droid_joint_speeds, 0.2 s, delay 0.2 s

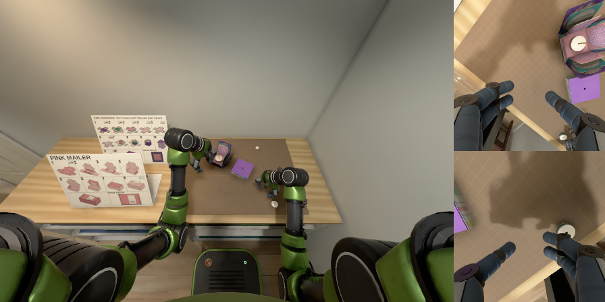R joints 6 -9 127 33 -93 132, 426 -195 82, 1 1 -100, -63 -78 -2, 39, tips 0 -29 145, 12 28 147, -12 28 146. L joints -10 14 127 26 -106 155, 496 101 213, 0 0 -100, 64 -77 0, 45, tips 0 32 146, 12 -30 146, -12 -30 147. Torso joints 628. Base. Head 0 52. Camera 108 -1 807, 62 0 -79, 0 -100 0

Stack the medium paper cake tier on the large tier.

[0.20, -0.12, 0.03, 0.01, 0.03, -0.08, 0.69, 0.000, 0.000, 0.000, 0.000, 0.000, 0.000, 0.000, 0.000, 0.000, 0.00, 0.00, -0.01, 0.00, 0.00, 0.00, 0.65, 0.000, 0.000, 0.000, 0.000, 0.000, 0.000, 0.000, 0.000, 0.000, 0.000, 0.000, 0.000, 0.00, 0.00, 0.00]
